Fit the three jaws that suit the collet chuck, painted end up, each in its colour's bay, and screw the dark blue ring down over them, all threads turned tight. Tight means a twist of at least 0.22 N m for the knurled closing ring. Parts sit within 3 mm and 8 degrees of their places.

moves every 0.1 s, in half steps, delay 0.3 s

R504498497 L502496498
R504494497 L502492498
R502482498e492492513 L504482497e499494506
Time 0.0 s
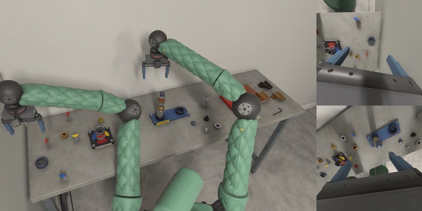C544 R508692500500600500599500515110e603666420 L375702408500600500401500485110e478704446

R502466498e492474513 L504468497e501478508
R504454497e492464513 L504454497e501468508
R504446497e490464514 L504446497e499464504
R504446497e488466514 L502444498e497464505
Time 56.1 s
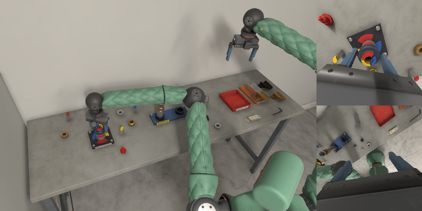C544 R614662504500600500600500501110e698636412 L435756458500600500402500521068e560701471

L502496498500572500490
L502496498500594500490e500464484
L502496498500606500500
L502496498502608500500e498452476
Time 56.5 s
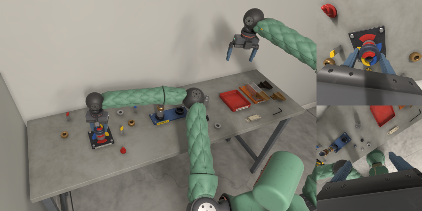C544 R614662504500600500600500501110e698636412 L435755458500600500400500509060e560702471

L502496498502610500500
L502496498502616500500e495446468
L502496498502616502500
L502496498502616502500e490444463
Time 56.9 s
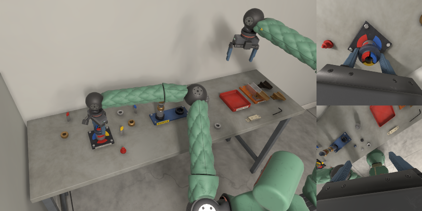C544 R614662504500600500600500501110e698636412 L435756458500600500434500575060e560691466

L501496496502618502500
L503496495502616500500e483440454
L503496495502616500500
L503496495502618500500e473440445
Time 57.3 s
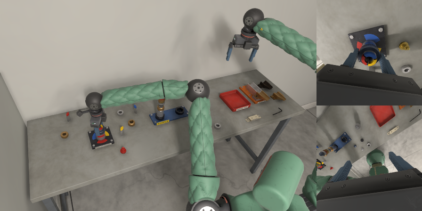C544 R614662504500600500600500501110e698636412 L435756458500600500518500598060e558677458

L501496496500618500500
L501496496500616500500e462442439
L501494496500616500500
L501494496502616500500
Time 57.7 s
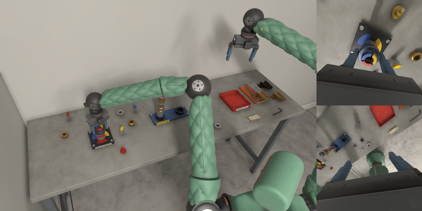C544 R614662504500600500600500501110e698636412 L435756459499600500588500548060e555663446

L501494496502618500500
L501494496500618500500
L501494496500616500500
L499494496500616500500
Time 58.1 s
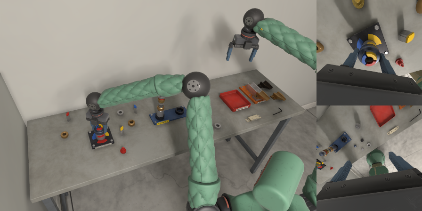C544 R614662504500600500600500501110e698636412 L435756459500600500596500472060e547649430

L499494496500616500500
L499494496502602500500
L500494498502580500510
L500494498502546500508
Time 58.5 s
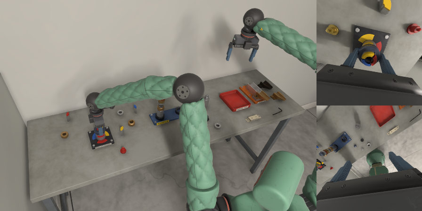C544 R614662504500600500600500501110e698636412 L435756458500600500538500407060e535639411

L500494498502508500500
L502494498502468500500
L504496497500436500500
L502496498500410500500
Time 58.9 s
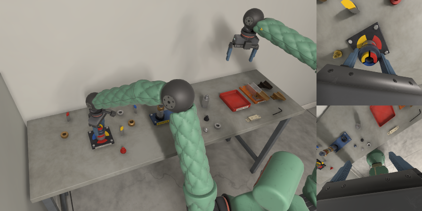C544 R614661504500600500600500501110e698636412 L435756458500600500467500406063e525635397

L502496498500396500500
L502496498500388500500
L502498498500384500500
L502498498500386500500
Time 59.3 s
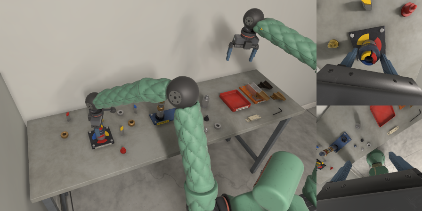C544 R614662504500600500600500501110e698636412 L435756458500600500500500400068e532637406

L502496498500386500500
L502496498500384500500
L502498498500388498500
L502498498500388498500
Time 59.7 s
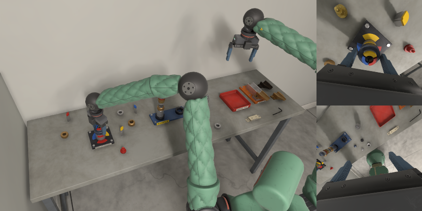C544 R614662504500600500600500501110e698636412 L435756458500600500575500434068e545646425

L501498496500386500500e525574573
L502496498500388500500
L504496497500384500500e518574564
L502496498498384500500
